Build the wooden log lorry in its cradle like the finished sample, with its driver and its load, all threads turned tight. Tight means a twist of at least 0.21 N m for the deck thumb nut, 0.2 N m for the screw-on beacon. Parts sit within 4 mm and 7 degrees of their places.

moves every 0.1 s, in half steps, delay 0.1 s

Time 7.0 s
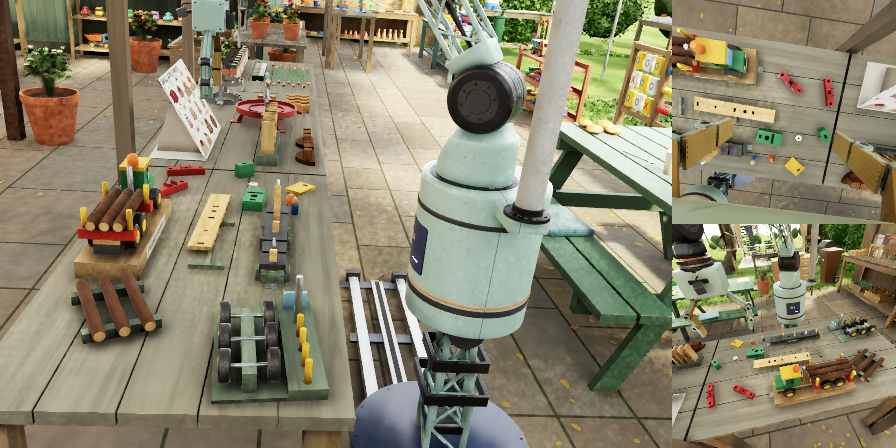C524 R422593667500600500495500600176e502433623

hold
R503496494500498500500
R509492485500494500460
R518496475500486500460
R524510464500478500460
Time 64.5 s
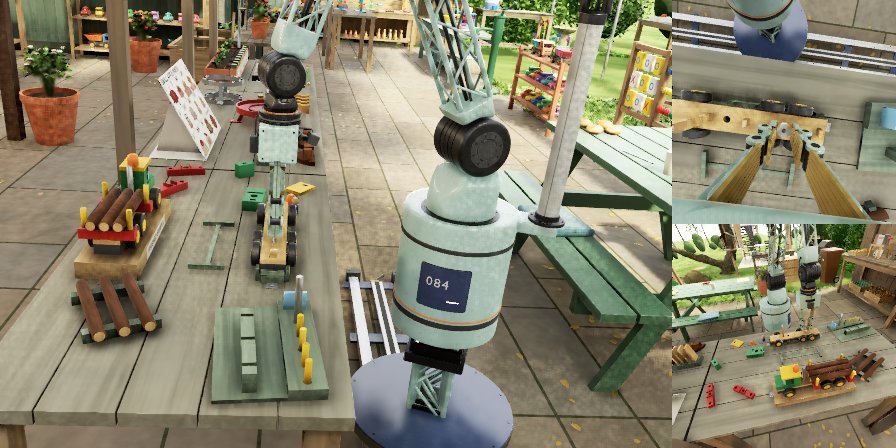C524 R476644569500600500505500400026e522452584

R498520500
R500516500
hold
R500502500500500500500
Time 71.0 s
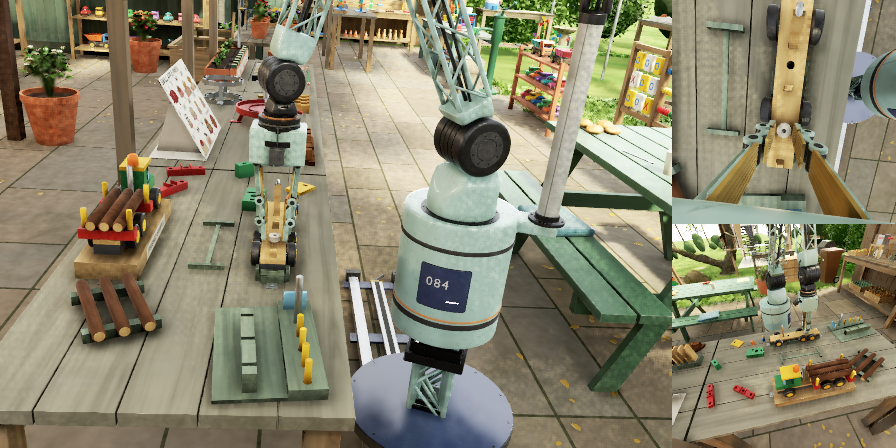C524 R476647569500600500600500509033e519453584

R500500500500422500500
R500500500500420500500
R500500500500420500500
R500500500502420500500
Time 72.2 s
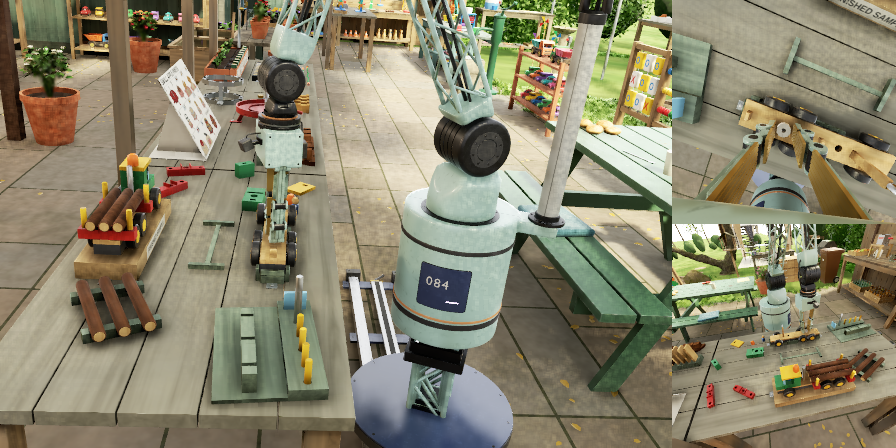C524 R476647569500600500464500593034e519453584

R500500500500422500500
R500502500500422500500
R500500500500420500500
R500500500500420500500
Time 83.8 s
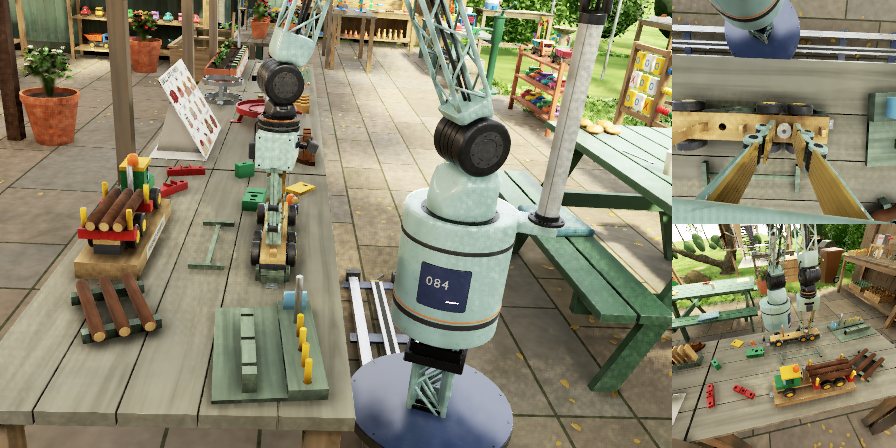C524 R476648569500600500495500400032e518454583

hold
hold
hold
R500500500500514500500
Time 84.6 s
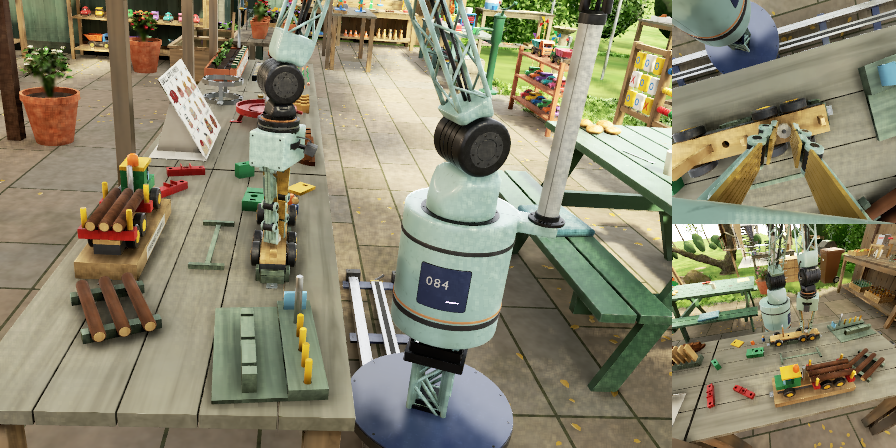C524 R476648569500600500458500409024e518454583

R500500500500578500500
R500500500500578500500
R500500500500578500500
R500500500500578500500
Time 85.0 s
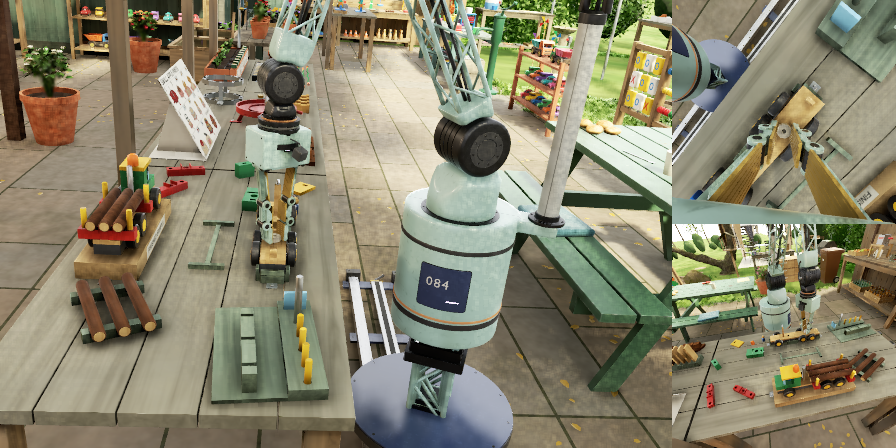C524 R476648569500600500411500455024e518454583

R500500500500578500500
R500500500500578500500
R500500500500580500500
R500500500500580500500
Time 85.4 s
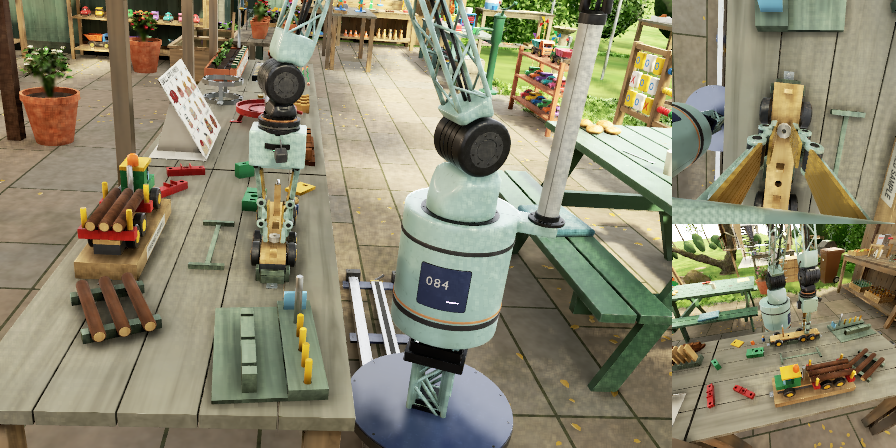C524 R476648569500600500400500506024e518454583

R500500500500578500500
R500500500500578500500
R500500500500578500500
R500500500500578500500
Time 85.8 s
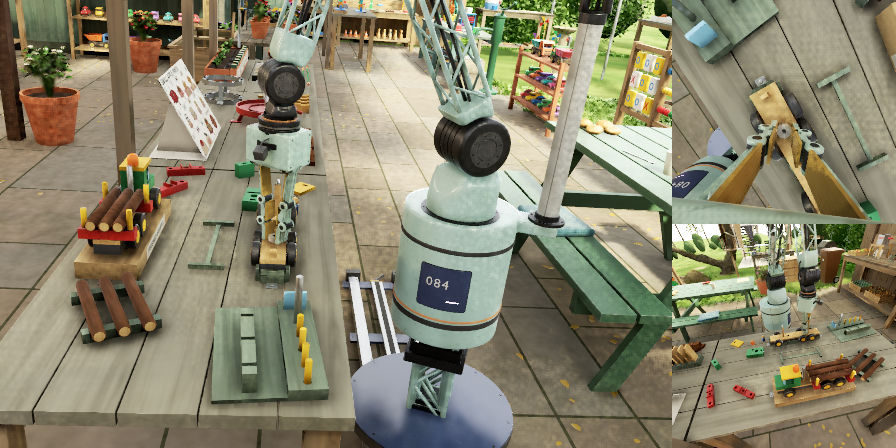C524 R476648569500600500426500567024e518454583

R500500500500578500500
R500500500500580500500
R500500500500578500500
R500500500500578500500
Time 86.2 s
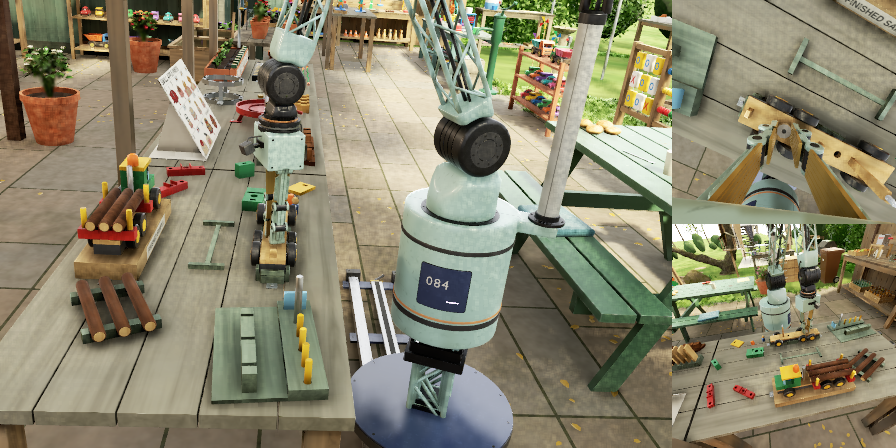C524 R476648569500600500470500596024e518454583

R500500500500578500500
R500500500500580500500
R500500500500580500500
R500500500500578500500
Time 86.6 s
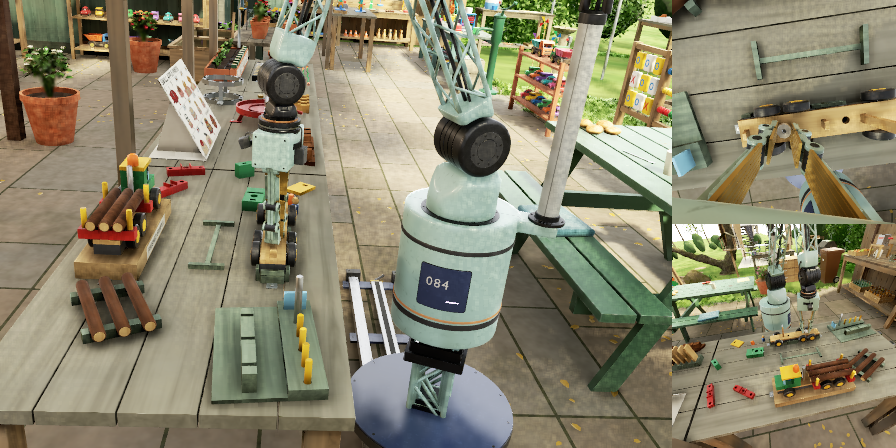C524 R476648569500600500530500595024e518454583

R500500500500578500500
R500500500500578500500
R500500502500578500500
R500500502500578500500
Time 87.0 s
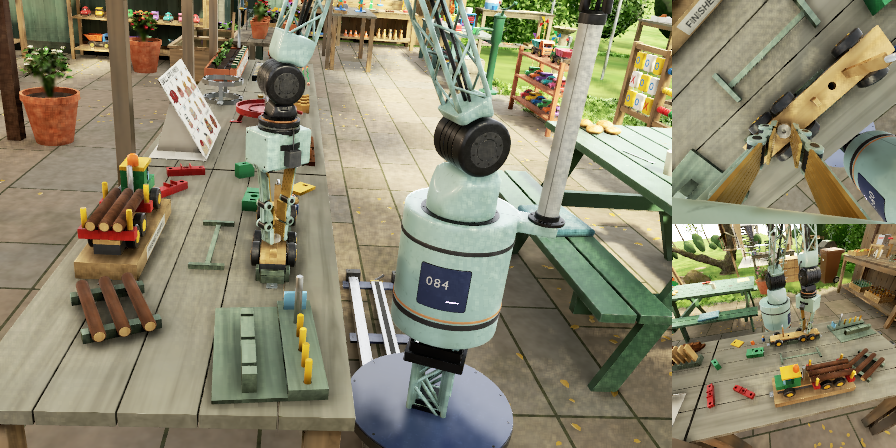C524 R476648569500600500578500562024e518454583

R500500500500578500500
R500500500500578500500
R500500500500580500500
R500500502500580500500
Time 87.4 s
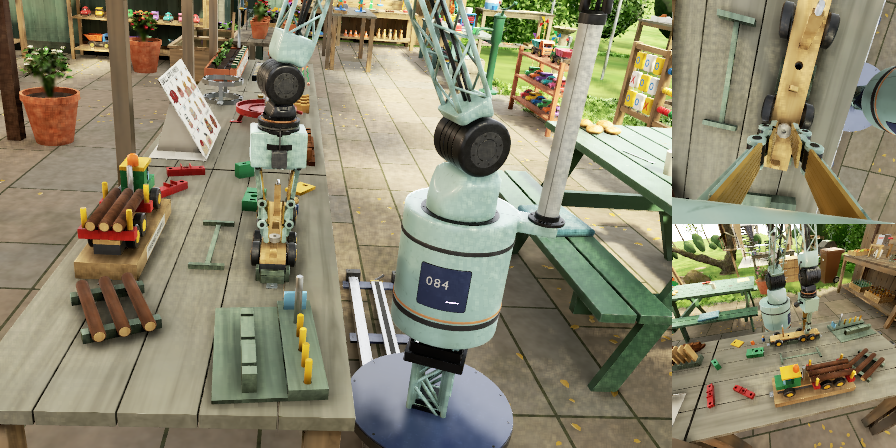C524 R476648569500600500600500506024e518454583

R500500502500578500500
R500500500500578500500
R500500500500578500500
R500500500500578500500
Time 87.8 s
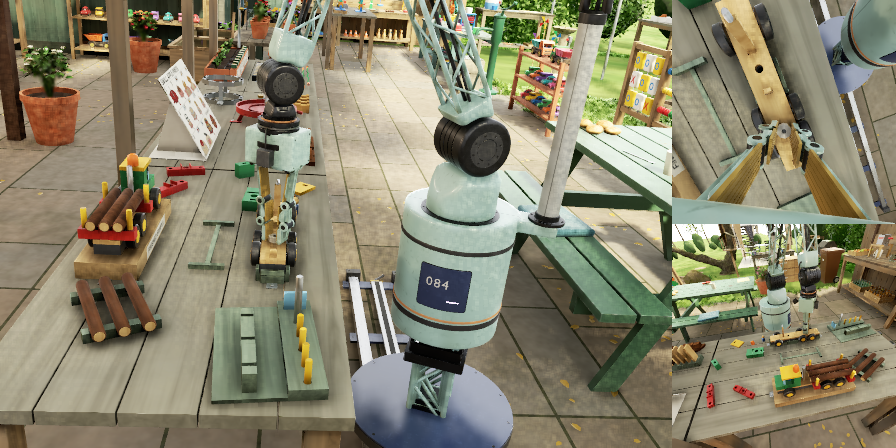C524 R476648569500600500586500449024e518454583

R500500500500580500500
R500500500500562500500
R500500500500528500500
hold
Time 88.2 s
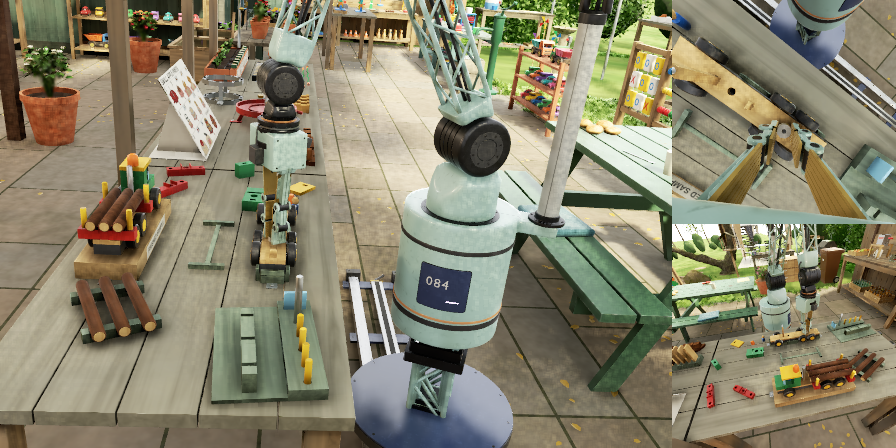C524 R476648569500600500551500414024e518454583

hold
R500500500500500500510
R500500500500500500508
hold
hold
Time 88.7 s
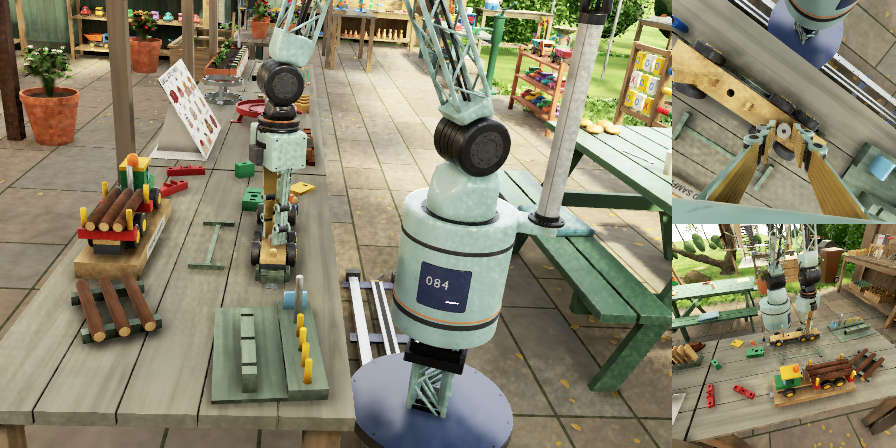C524 R476648569500600500550500414033e518454583

R500500500500496500500
R500496500500484500500
R500490500500466500500
R500492500500444500500
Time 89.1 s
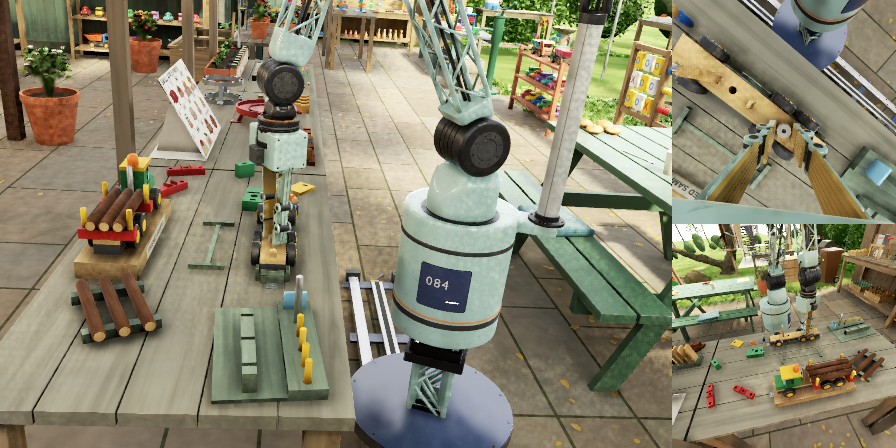C524 R476648569500600500558500418033e518454583

R500498500500428500500
R500502500500422500500
R500500500500420500500
R500500500500418500500
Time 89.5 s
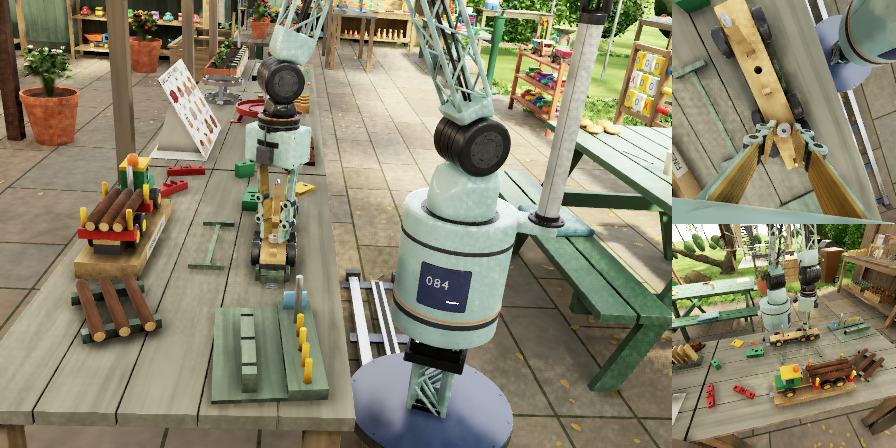C524 R476647569500600500592500460033e519453583

R500500500500420500500
R500500500500420500500
R500500500500420500500
R500500500500420500500
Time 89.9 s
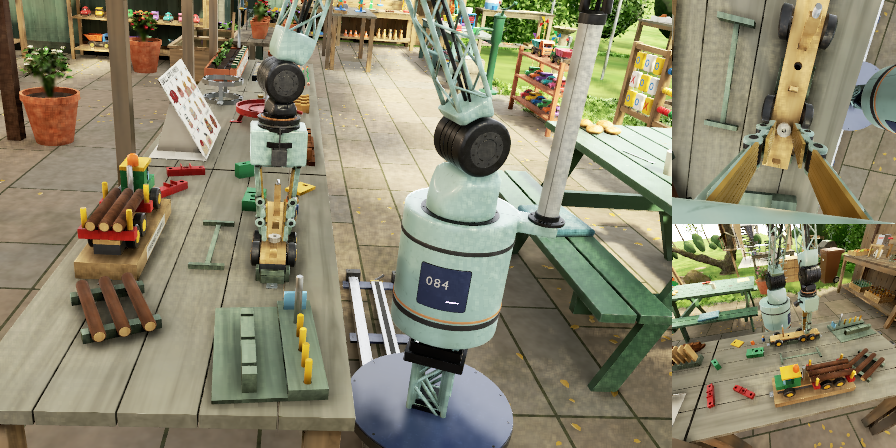C524 R476647569500600500598500521033e519453583

R500500500500420500500
R500500500500420500500
R500500500500420500500
R500500502500420500500
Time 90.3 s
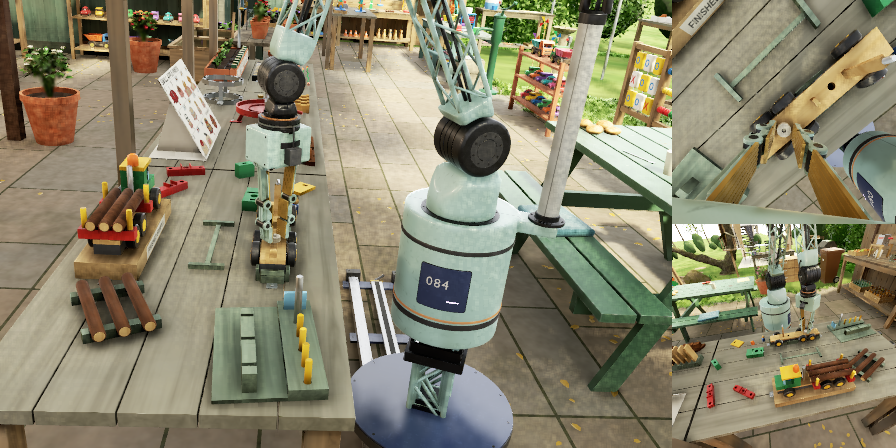C524 R476647569500600500562500578033e519453583

R500500502500418500500
R500500500500418500500
R500500498500420500500
R500500500500420500500
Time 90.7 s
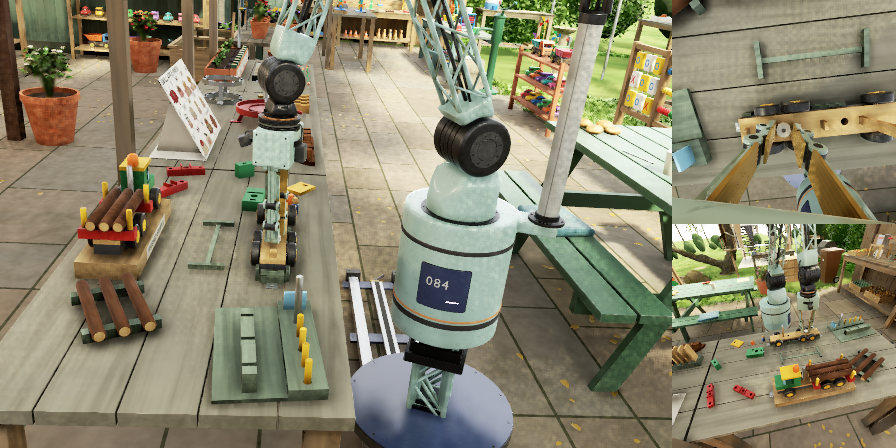C524 R476647569500600500512500599033e519453584

R500500500500420500500
R500500500500420500500
R500500500500420500500
R500500500500420500500
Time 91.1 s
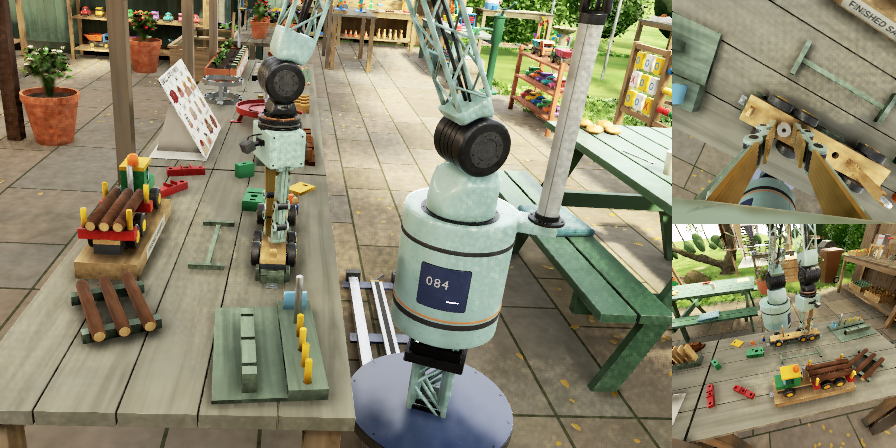C524 R476647569500600500453500588033e519453584

R500500500500420500500
R500500500500420500500
R500500500500420500500
R500500500500420500500
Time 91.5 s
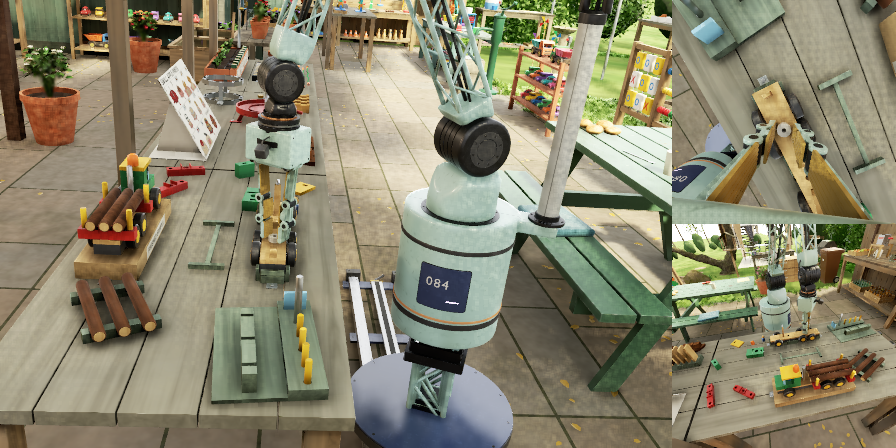C524 R476647569500600500407500537033e519453584

R500500500500420500500
R500500500500420500500
R500500500500420500500
R500500500500420500500
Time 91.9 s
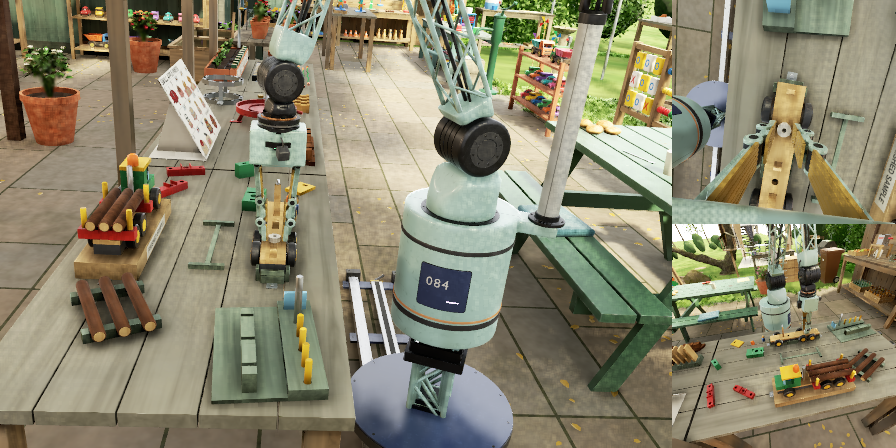C524 R476647569500600500401500484033e519453584

R500500500500420500500
R500500500500418500500
R500500500500418500500
R500500500500420500500
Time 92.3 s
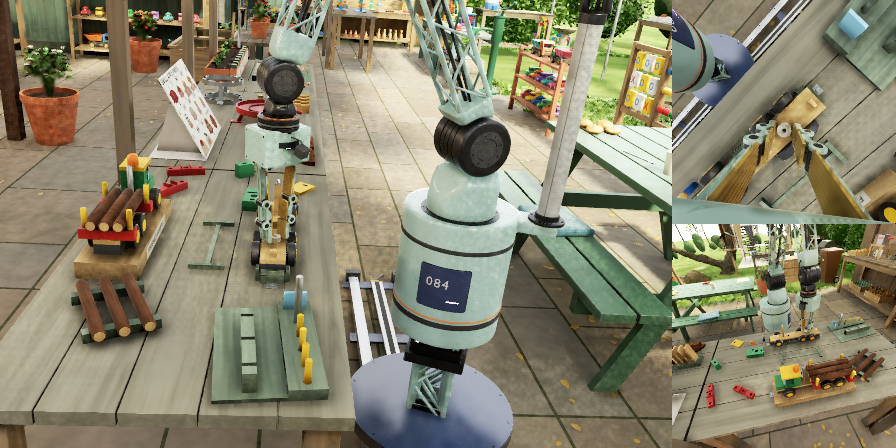C524 R476647569500600500429500430033e519454583

R500500500500420500500
R500500500500424500500
R500504500500438500500
R500506500500456500500
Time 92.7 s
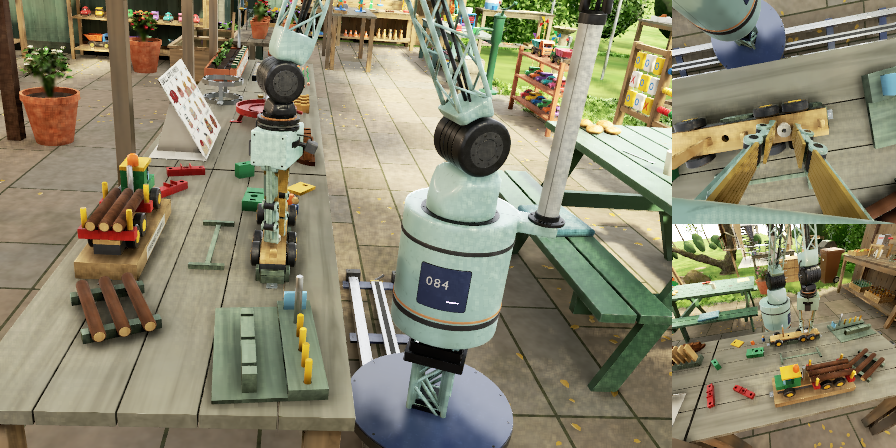C524 R476647569500600500480500402033e519454583

R500504500500478500500
hold
hold
R500502500500500500467
hold
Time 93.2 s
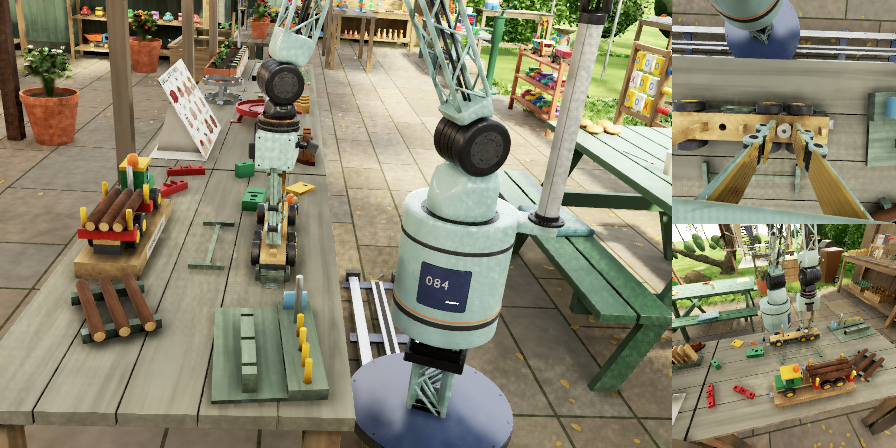C524 R476648569500600500494500400033e518454583

hold
hold
hold
hold
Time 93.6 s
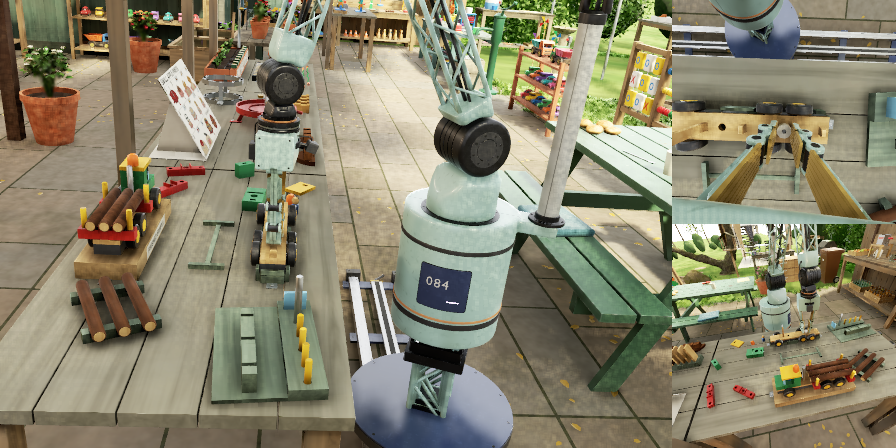C524 R476648569500600500495500400026e518454583

R500498502500506500500
R500498502500534500500
R500498500500564500500
R500498500500578502500
